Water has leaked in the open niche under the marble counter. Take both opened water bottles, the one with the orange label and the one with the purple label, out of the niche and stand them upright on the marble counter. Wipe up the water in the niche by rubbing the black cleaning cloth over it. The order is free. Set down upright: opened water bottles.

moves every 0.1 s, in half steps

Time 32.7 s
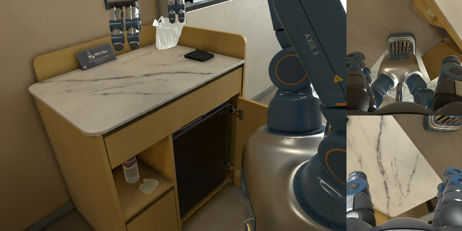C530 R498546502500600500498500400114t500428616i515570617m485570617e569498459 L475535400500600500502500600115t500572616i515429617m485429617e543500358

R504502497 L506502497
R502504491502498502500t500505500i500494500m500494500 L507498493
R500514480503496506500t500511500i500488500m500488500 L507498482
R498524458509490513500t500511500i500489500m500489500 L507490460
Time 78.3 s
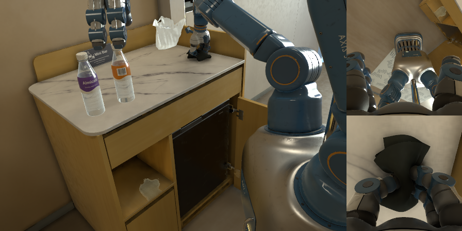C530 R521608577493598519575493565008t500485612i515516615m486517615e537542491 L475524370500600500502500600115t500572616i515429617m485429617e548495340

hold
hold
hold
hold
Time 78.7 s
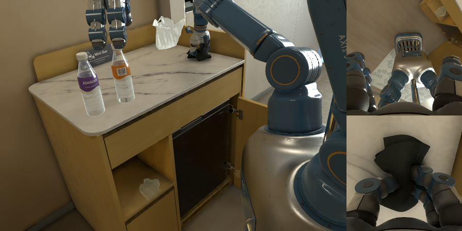C530 R521607577493598519575493565008t500485612i515516615m486517615e537542491 L475524370500600500502500600115t500572616i515429617m485429617e548495340

hold
hold
hold
hold
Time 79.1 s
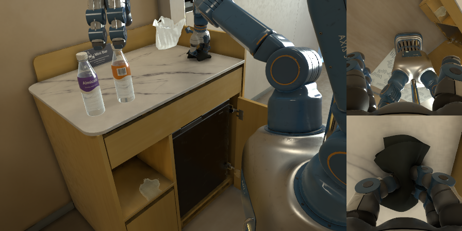C530 R521607577493598519575493565008t500485612i515516615m486517615e537542491 L475524370500600500502500600115t500572616i515429617m485429617e548495340

hold
hold
hold
hold
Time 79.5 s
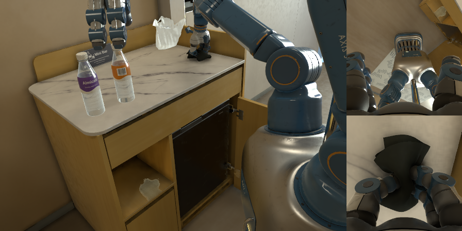C530 R521607577493598519575493565008t500485612i515516615m486517615e537542491 L475524370500600500502500600115t500572616i515429617m485429617e548495340

hold
hold
hold
hold
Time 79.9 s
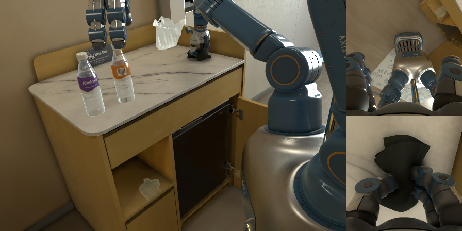C530 R521607577493598519575493565008t500485612i515516615m486517615e537542491 L475524370500600500502500600115t500572616i515429617m485429617e548495340

hold
hold
hold
hold
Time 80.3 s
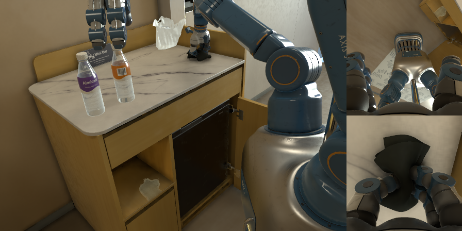C530 R521607577493598519575493565008t500485612i515516615m486517615e537542491 L475524370500600500502500600115t500572616i515429617m485429617e548495340

hold
hold
hold
hold
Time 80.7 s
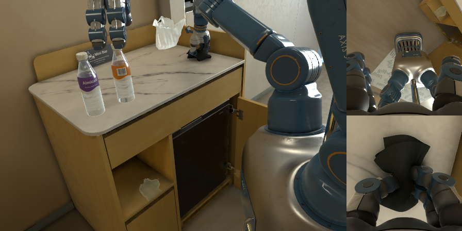C530 R521607577493598519575493565008t500485612i515516615m486517615e537542491 L475524370500600500502500600115t500572616i515429617m485429617e548495340

hold
hold
hold
hold
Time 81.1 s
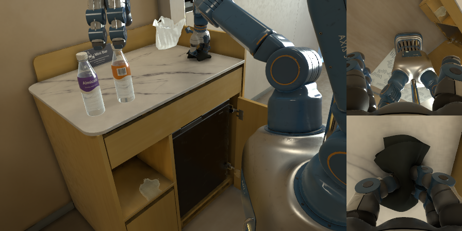C530 R521607577493598519575493565008t500485612i515516615m486517615e537542491 L475524370500600500502500600115t500572616i515429617m485429617e548495340

hold
hold
hold
hold
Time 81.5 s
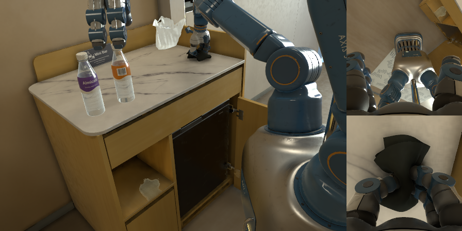C530 R521607577493598519575493565008t500485612i515516615m486517615e537542491 L475524370500600500502500600115t500572616i515429617m485429617e548495340

hold
hold
hold
hold
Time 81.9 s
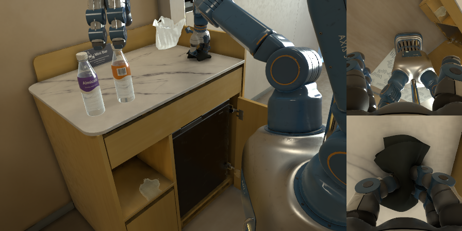C530 R521607577493598519575493565008t500485612i515516615m486517615e537542491 L475524370500600500502500600115t500572616i515429617m485429617e548495340

hold
hold
hold
hold
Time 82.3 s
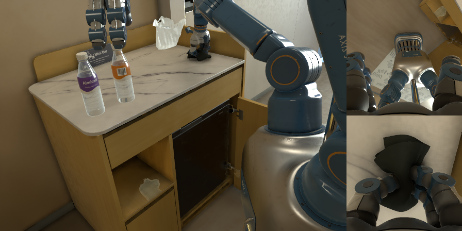C530 R521607577493598519575493565008t500485612i515516615m486517615e537542491 L475524370500600500502500600115t500572616i515429617m485429617e548495340

hold
hold
hold
hold
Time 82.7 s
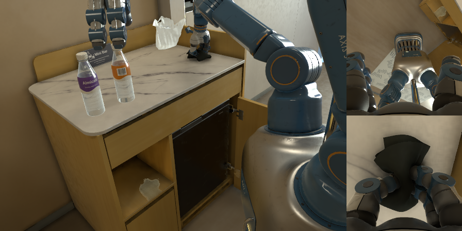C530 R521607577493598519575493565008t500485612i515516615m486517615e537542491 L475524370500600500502500600115t500572616i515429617m485429617e548495340

hold
hold
hold
hold
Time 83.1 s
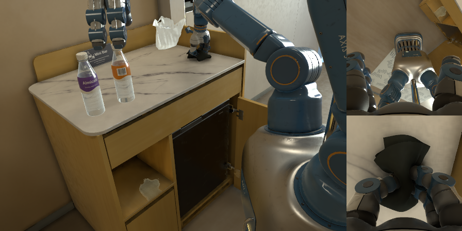C530 R521607577493598519575493565008t500485612i515516615m486517615e537542491 L475524370500600500502500600115t500572616i515429617m485429617e548495340

hold
hold
hold
hold
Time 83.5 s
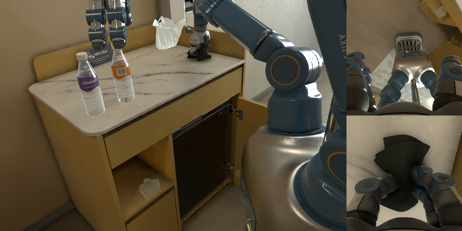C530 R521607577493598519575493565008t500485612i515516615m486517615e537542491 L475524370500600500502500600115t500572616i515429617m485429617e548495340

hold
hold
hold
hold
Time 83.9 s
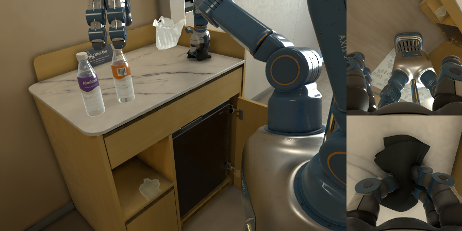C530 R521607577493598519575493565008t500485612i515516615m486517615e537542491 L475524370500600500502500600115t500572616i515429617m485429617e548495340

hold
hold
hold
hold
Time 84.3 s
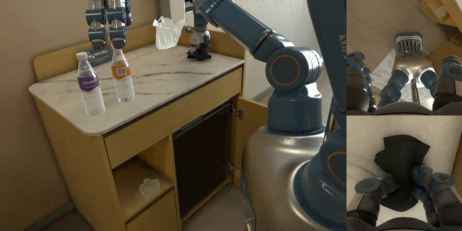C530 R521607577493598519575493565008t500485612i515516615m486517615e537542491 L475524370500600500502500600115t500572616i515429617m485429617e548495340

hold
hold
hold
hold
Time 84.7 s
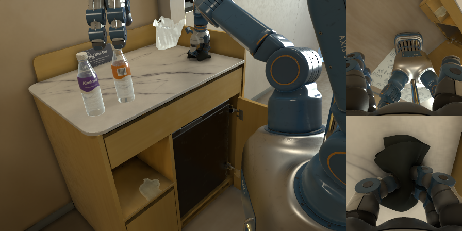C530 R521607577493598519575493565008t500485612i515516615m486517615e537542491 L475524370500600500502500600115t500572616i515429617m485429617e548495340

hold
hold
hold
hold
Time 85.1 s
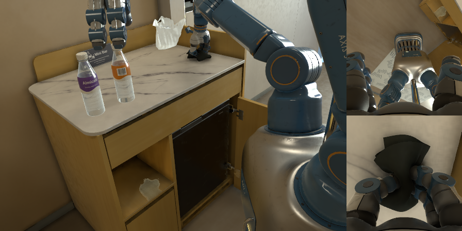C530 R521607577493598519575493565008t500485612i515516615m486517615e537542491 L475524370500600500502500600115t500572616i515429617m485429617e548495340

hold
hold
hold
hold
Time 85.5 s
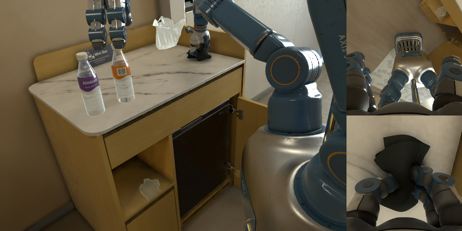C530 R521607577493598519575493565008t500485612i515516615m486517615e537542491 L475524370500600500502500600115t500572616i515429617m485429617e548495340

hold
hold
hold
hold
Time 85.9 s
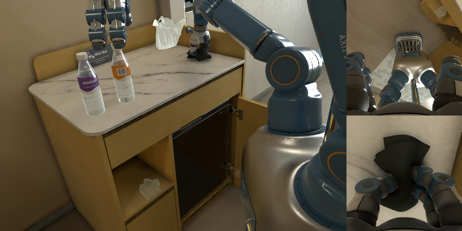C530 R521607577493598519575493565008t500485612i515516615m486517615e537542491 L475524370500600500502500600115t500572616i515429617m485429617e548495340

hold
hold
hold
hold
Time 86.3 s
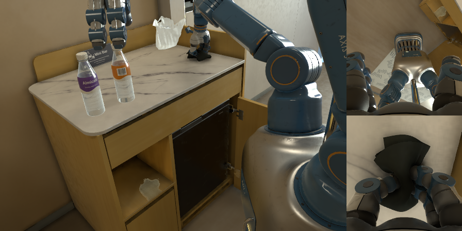C530 R521607577493598519575493565008t500485612i515516615m486517615e537542491 L475524370500600500502500600115t500572616i515429617m485429617e548495340

hold
hold
hold
hold
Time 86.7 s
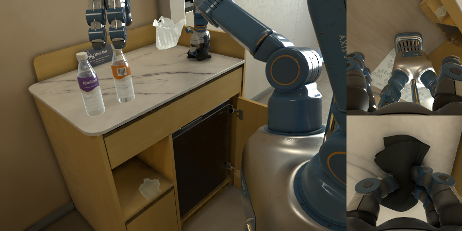C530 R521607577493598519575493565008t500485612i515516615m486517615e537542491 L475524370500600500502500600115t500572616i515429617m485429617e548495340

hold
R503492495
R504476491
R504450479m499489494
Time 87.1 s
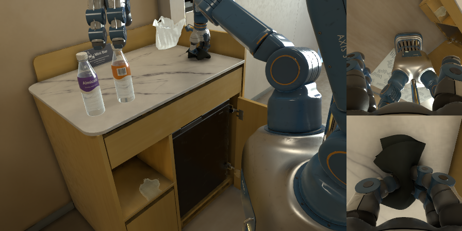C530 R521604576493598519575493565008t500485612i515516615m485517616e537540490 L474524370500600500502500600115t500572616i515429617m485429617e548495340

R503432463502496502500
R496442436506490501500
R489466410508486498500
R482484396510484498500
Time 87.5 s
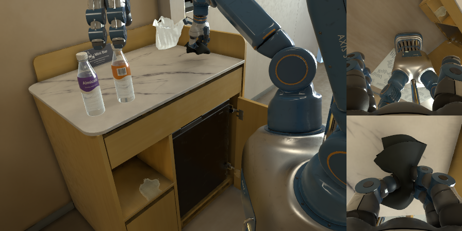C530 R518594561491597523570490571008t500485612i515516615m485517615e536523476 L474524370500600500502500600115t500572616i515429617m485429617e548495340

R481494392510484500500
R483500389510482500500
R482502387510482498500i501490494e480462406
R478500388510482498500e468476400
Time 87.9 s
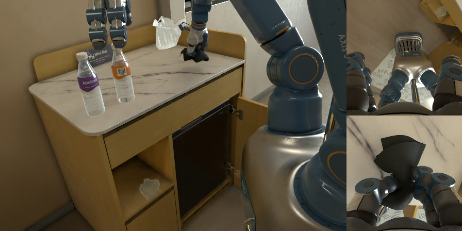C530 R514594537488595529560484578008t500486612i514516615m484516615e539507456 L475524370500600500502500600115t500572616i515429617m485429617e548495340

R476496388510482498500
R478496388510482498500t500510494
R480494388510484498500
R478494388512484498500
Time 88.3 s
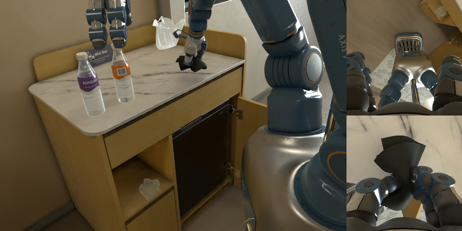C530 R509594514486593535550477583007t500486612i514515615m484516615e543499437 L475524370500600500502500600115t500572616i515429617m485429617e548495340

R476494388512482498500
R478496388512482498500
R481500390512482498500
R479508390512480498500
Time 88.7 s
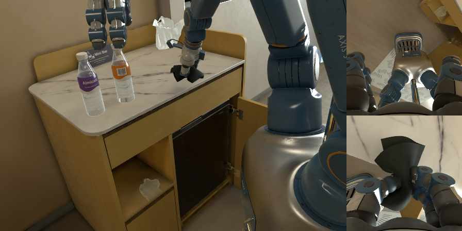C530 R504595490482590541538468587007t500486612i514515615m483516615e546498415 L475524370500600500502500600115t500572616i515429617m485429617e548495340

R477516392514480497500
R476532399516478497500
R474550407516474497500i501490494
R475568421518472497500
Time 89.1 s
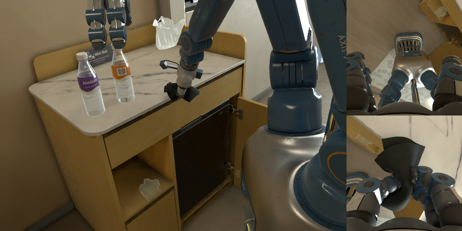C530 R498603468477585548521456588006t500486612i514515615m482516615e548501399 L475524370500600500502500600115t500572616i515429617m485429617e548495340

R475582436520472498500
R477592454520472500500t500510494
R475600464520472500500
R476604472518472499500
